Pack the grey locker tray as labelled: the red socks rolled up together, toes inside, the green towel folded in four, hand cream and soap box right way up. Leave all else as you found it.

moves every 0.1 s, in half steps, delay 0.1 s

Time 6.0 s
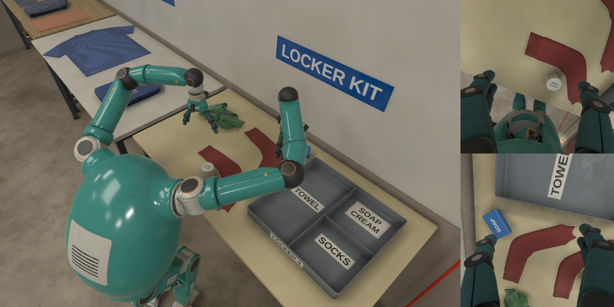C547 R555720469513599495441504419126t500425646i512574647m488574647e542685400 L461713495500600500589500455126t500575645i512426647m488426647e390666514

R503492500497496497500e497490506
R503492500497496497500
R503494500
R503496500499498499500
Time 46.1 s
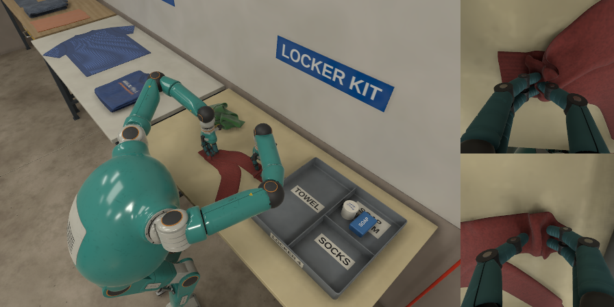C547 R526762470500600501564501423026t500478646i512522646m488522646e527705395 L469761500501600500570499429000t500509645i512498647m488498646e411689545

Rt500505500i500496501m500496501
Rt500505500i500496500m500496500
Rt500505500i500495500m500495500
Rt500505500i500495500m500495500
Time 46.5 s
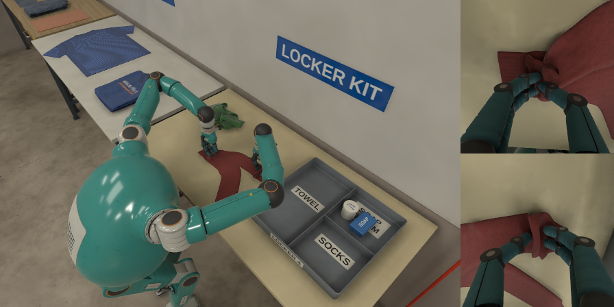C547 R526762470500600501564501423017t500483646i512517647m488517646e527705395 L469761500501600500570499429000t500509645i512498647m488498646e411689545

Rt500505500i500495500
Rt500505500i500495500m500495500
Rt500505500i500495500m500495500
Rt500500499i500495500
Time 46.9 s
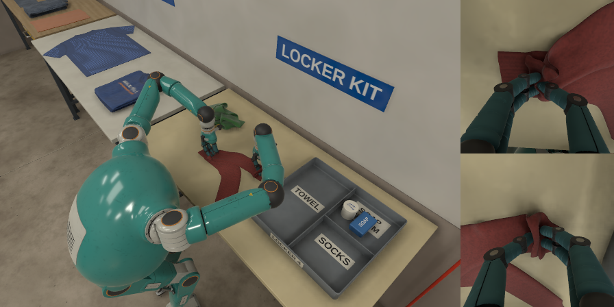C547 R526762470500600501564501423007t500487646i512512646m488512646e527705395 L469761500501600500570499429000t500509645i512498647m488498646e411689545

Rt500499500i500495500m500495500
Ri500495500m500495500
Ri500496500
R500506500i500495500m500495500
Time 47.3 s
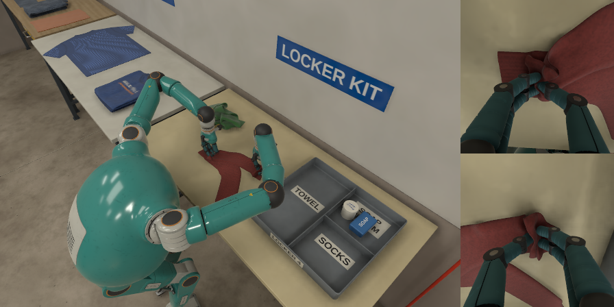C547 R526762470500600501564501423003t500487645i512506646m488507646e527705395 L469761500501600500570499429000t500509645i512498647m488498646e411689545

R493484501i500495500m500495500
R484458501i500495500m500495500
R483444503t500506498i500496498m500496498
R484448501t500518492i500489494m500488494
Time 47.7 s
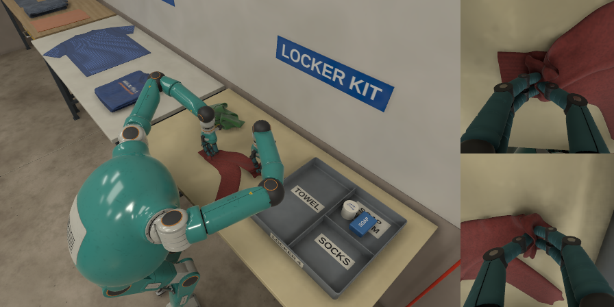C547 R524756470500600500564500423001t500485646i512503647m488504647e527703396 L469761500501600500570500429000t500509645i512498647m488498646e411689545

R490470501t500527486i500481489m500481489
Rt500529483i500479488m500479488
hold
hold
hold
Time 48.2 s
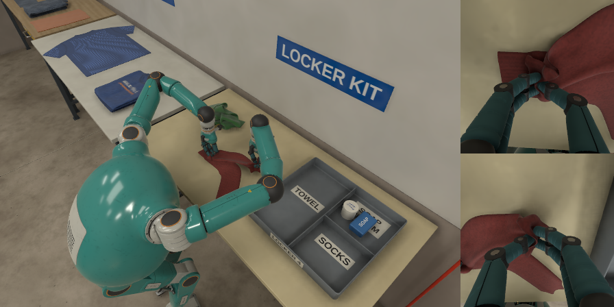C547 R522751471500600500564500423000t500488645i512502646m488502646e526699396 L469761500501600500570500429000t500509645i512498647m488498646e411689545

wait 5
R500500500 L501504501
R494498492500506500500 L504500501
R487496484500514500500 L508494503
R480492475500524500500 L516484504
R473490468500532500500 L520478506
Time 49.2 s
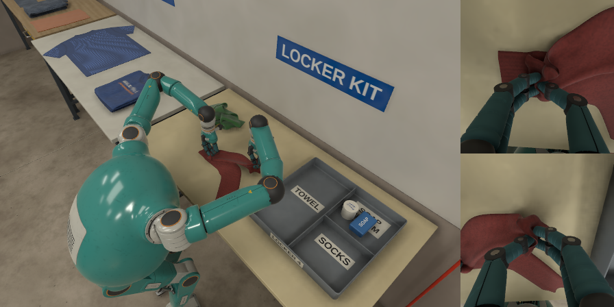C547 R521751469500600500560500420000t500489645i512502646m488502646e527699395 L469760500500600500570500429000t500509645i512498647m488498646e411689545

R470488462500536500500 L521474504
R469490460500536500500t500527484 L521472504
R470490462499536501500 L521474504
R469490463499536501500 L521474504
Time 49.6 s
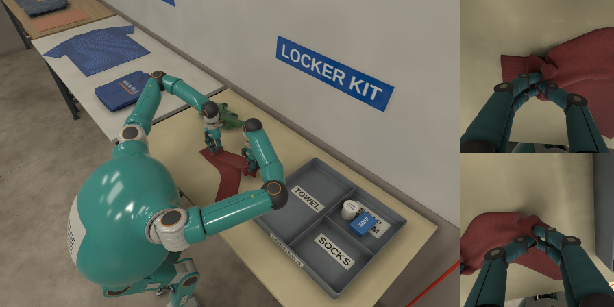C547 R515748461500600501538500407000t500489645i512502646m488502646e529697388 L474755501500600500570500429000t500509645i512498647m488498646e414688544

R469490463500536500500e504482473 L521474504
R467490462500536500500 L521474504
R466492460499536501500 L518478504
R463496460499534501500 L513482501
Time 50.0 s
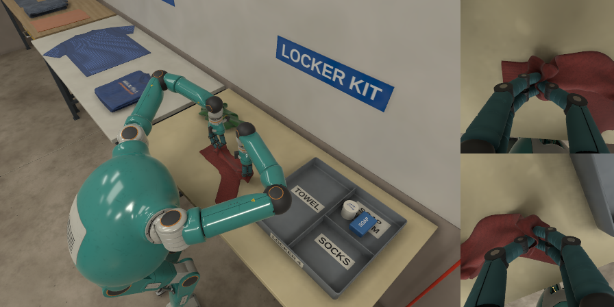C547 R508746453501600501511500401000t500489645i512502646m488501646e530694382 L478749502500600500570500429000t500509645i512498647m488498646e416686543

R453506459499534501500 L501492499
R445518459500530500500 L489504494
R441534463500520500500 L467526487
R442546470500510500500 L453542485e476506507
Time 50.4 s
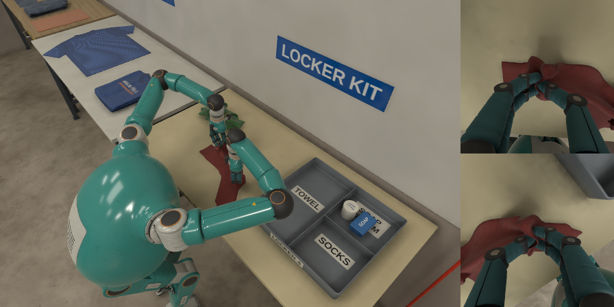C547 R498747444500600500487500401000t500489645i512502646m488501646e531693377 L479747502500600500570500429000t500509645i512498647m488498646e417685543

R453546479 L455546486
R469540486 L466540492
R483538489 L480538500
R493536490 L489536506
